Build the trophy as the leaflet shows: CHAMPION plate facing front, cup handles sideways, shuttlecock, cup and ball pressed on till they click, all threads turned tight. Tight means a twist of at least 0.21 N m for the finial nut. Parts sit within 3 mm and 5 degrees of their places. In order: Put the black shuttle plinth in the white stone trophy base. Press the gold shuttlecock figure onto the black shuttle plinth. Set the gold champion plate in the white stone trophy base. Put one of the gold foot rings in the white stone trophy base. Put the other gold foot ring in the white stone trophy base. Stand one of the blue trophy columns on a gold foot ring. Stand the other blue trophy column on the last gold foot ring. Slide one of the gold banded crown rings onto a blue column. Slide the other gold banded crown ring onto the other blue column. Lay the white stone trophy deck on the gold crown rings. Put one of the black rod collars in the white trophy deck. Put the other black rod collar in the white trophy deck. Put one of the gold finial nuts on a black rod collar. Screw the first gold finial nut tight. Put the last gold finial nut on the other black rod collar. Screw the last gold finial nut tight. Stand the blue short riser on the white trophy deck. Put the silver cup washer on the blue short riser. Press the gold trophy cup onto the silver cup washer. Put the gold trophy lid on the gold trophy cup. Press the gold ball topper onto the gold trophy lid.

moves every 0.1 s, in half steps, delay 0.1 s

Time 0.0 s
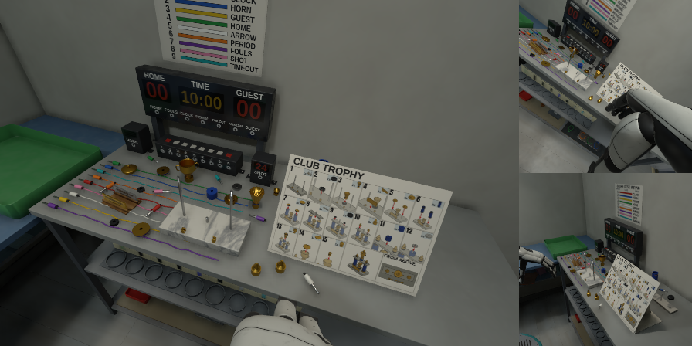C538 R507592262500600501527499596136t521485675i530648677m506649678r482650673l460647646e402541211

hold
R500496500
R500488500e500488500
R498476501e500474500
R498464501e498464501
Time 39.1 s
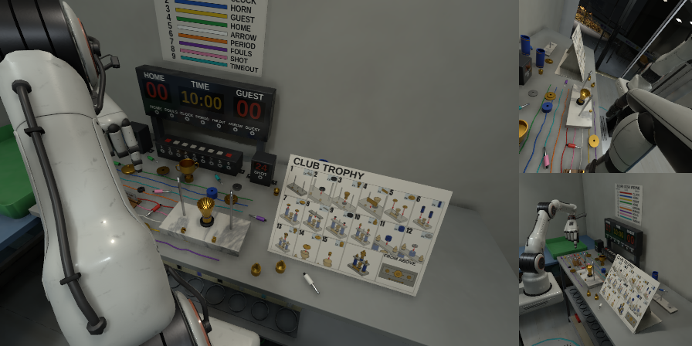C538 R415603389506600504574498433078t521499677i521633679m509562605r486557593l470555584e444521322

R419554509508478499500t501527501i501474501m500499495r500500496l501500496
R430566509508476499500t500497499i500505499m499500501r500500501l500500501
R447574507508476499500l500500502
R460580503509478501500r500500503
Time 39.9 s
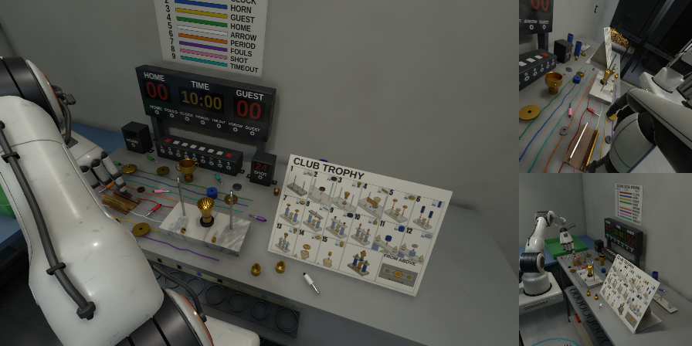C538 R393633392508599514590499457078t521499676i521634678m508562606r486557594l469556585e426538323

R503516497
hold
R502496499
R502498499
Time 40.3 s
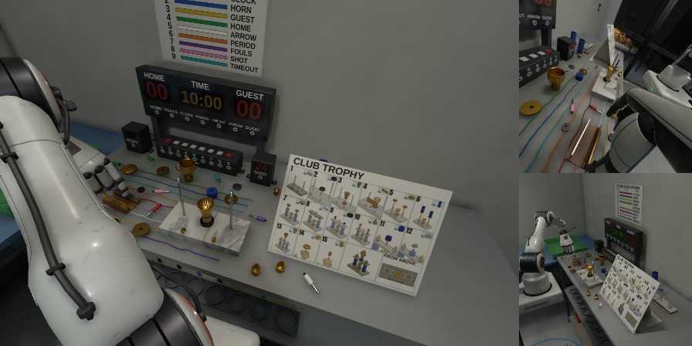C538 R393636392507599515591500459078t521499677i521634678m508562606r486557594l469556585e425538323

R502506499
R503524497
R505540496
R505546496
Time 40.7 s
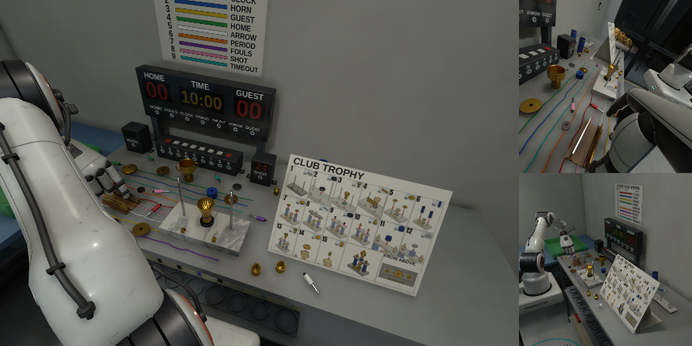C538 R393640392507599515591500459078t521499677i521634678m508562606r486557594l469556585e425539323

R503542497
R501536497
R501524497
hold
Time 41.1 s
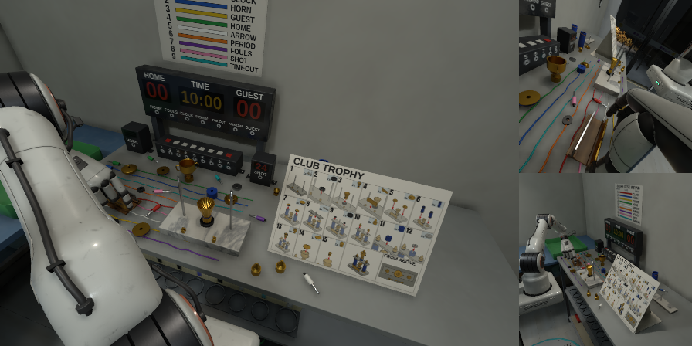C538 R394649392507599515591500459078t521499677i521634678m508562606r486557594l469556585e424543325

R502500499
hold
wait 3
R501496497
R500496496
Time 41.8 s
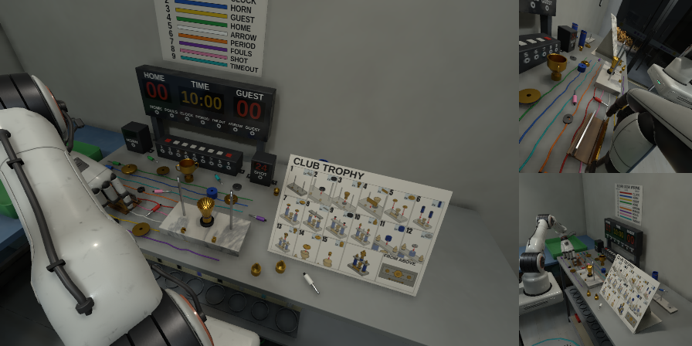C538 R394650392507599515591500459078t521499677i521634678m508562606r486557594l469556585e423544325

hold
hold
hold
Rt500504500i500495500
R502498499t500505500i500494500
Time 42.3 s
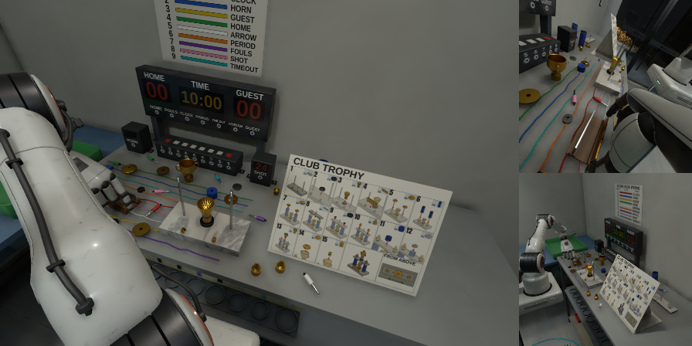C538 R393650392507599515591500459078t521499677i521634678m508562606r486557594l469556585e423543325

Rt500505500i500494500
R502498499t500505500i500494500
Rt500505500i500494500
Rt500505500i500494500
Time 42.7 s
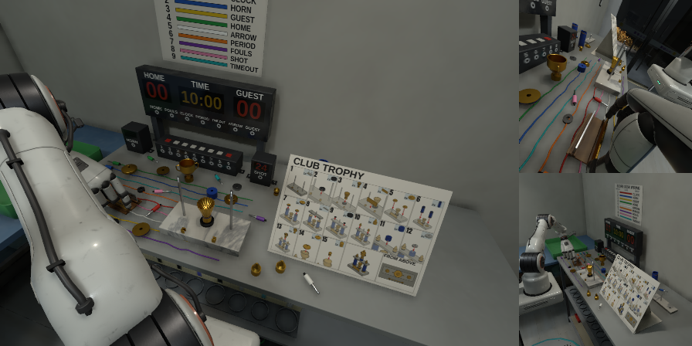C538 R393650392507599515591500459067t521505677i522626678m508562606r486557594l469556585e423543325

Rt500501500i500498500
Rt500504500i500494500m500500498r500500499l501500499
Rt500509501i500491501m500499495r500500496l501500496
Rt500511501i500489501
Rm501500495r500500496l501501496
Rt500512500i501489500m501500495r500500496l501501496
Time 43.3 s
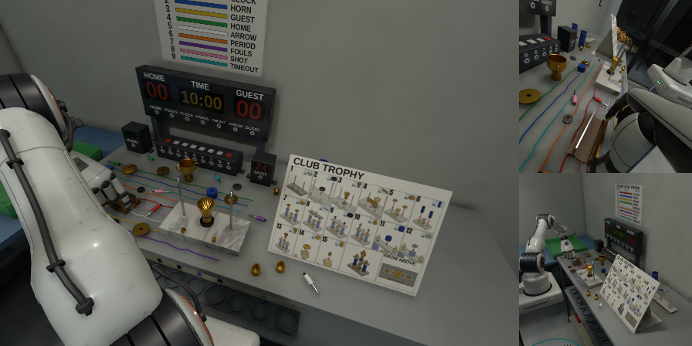C538 R393649392507599515591500459064t521507677i521623678m509561601r486557590l470556581e423543325

R502500499r500500496
Rm500500496r500501496l500501497
Rm500500496r500501496l500501497
hold
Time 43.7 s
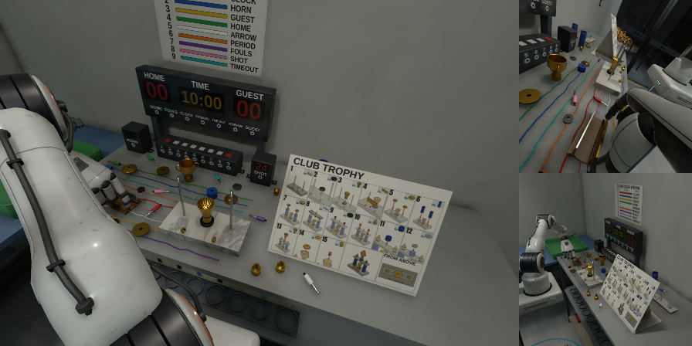C538 R393650392507599515591500459064t521507677i521623678m509561595r486557585l470557577e423544325

Rm500500496r500501496l500501497
hold
Rm500501497r499501497l500501498
hold
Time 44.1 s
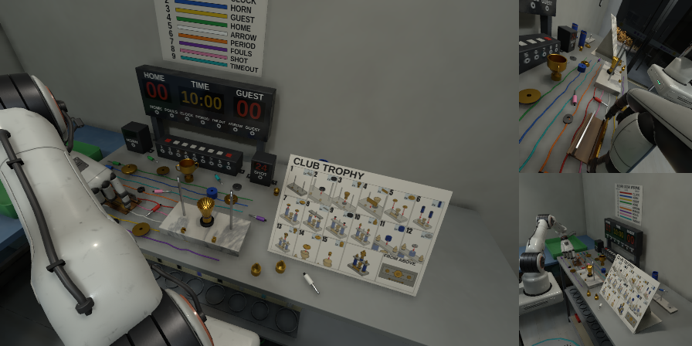C538 R393650392507599515591500459064t521507677i521623678m509562591r486558581l469559573e423544325

Rm500502498r499502499l500501499
R501498497t501514500i501486500m500502499
R501490497t501516500i501484500r500502499
R501482497r500502499
R502480499
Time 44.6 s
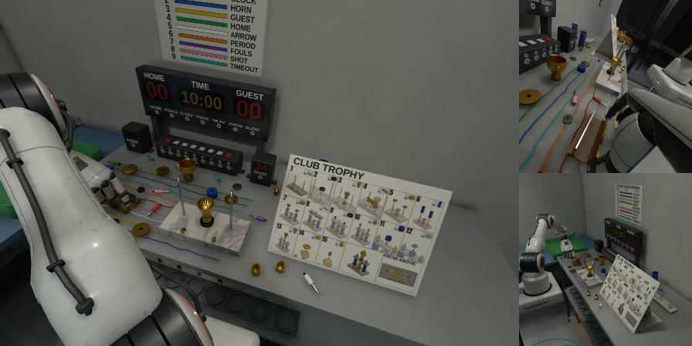C538 R393648392507599515591500459065t521507677i522623678m509564589r486560580l469560572e423543325

R502478499t501516500
R501466497
R505452496
R518442491499498498500
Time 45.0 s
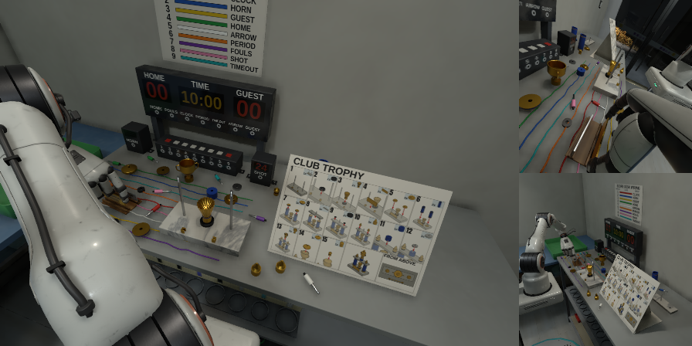C538 R393642392506599515591501459065t521507677i522623678m509564589r486561579l469560572e424541324

R537440485499496498500
R559446474499496498500
R579454466499496496500
R588466462498498494500
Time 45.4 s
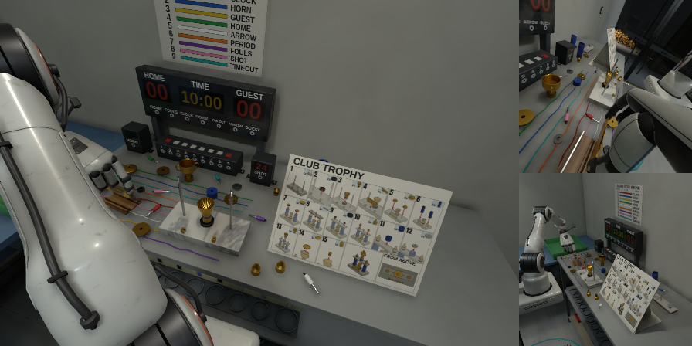C538 R403630388506599515592500462065t521507677i522623678m509564589r486561579l469560572e431528319

R595474462498498494500
R595482462498496494500
R596488459498496494500
R598490458498498494500
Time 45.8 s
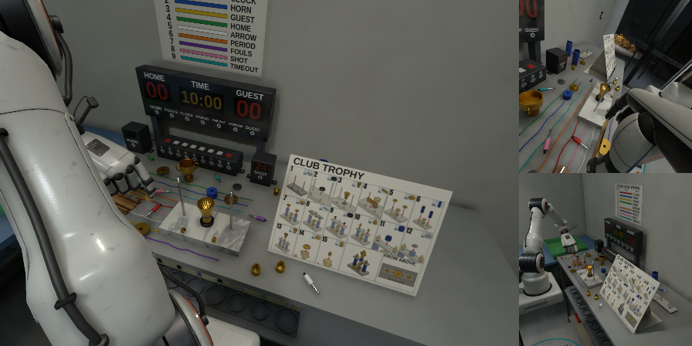C538 R423626380508599515594498465065t521507677i522623678m509564589r486561579l469560572e443514311

R596492459498498494500
R594496460498496494500
R596498459498496494500
R598500458498498494500
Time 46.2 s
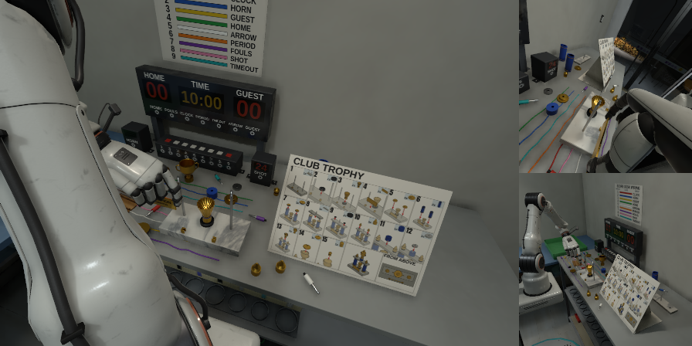C538 R444625371509599514595496469065t521507677i522623678m509564589r486561579l469560572e454505302

R594502460498498494500
R587506465498496494500
R576516469
R553530476500500496500
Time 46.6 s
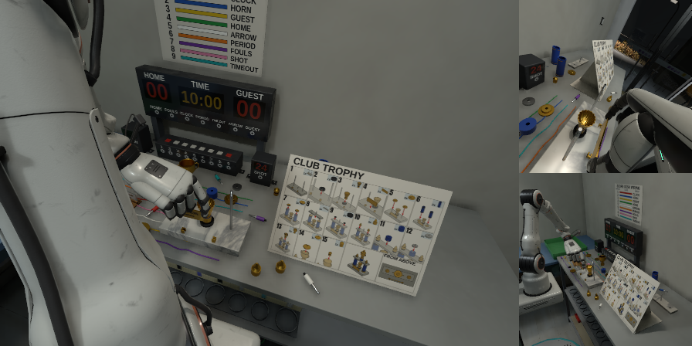C538 R463626363510598514596494472065t521507677i522623678m509564589r486561579l469560572e464499293

R533540485500500496500
R517540493
R506534498499500498500
R501518497
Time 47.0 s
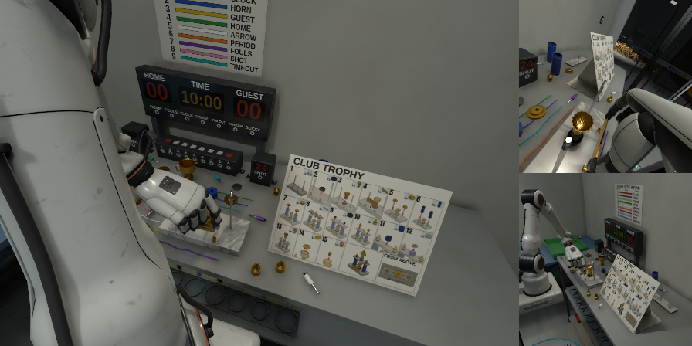C538 R470634360512598514596492472065t521507677i522623678m509564589r486561579l469560572e465499294

hold
hold
R502498499
hold
R501504502
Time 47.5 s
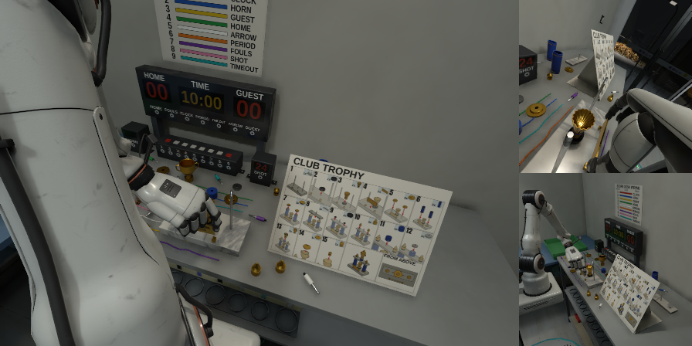C538 R469636360513598514596492472065t521507677i522623678m509564589r486561579l469560572e464500296

R501508502499502498500
R500508500
R501506497
R503506497
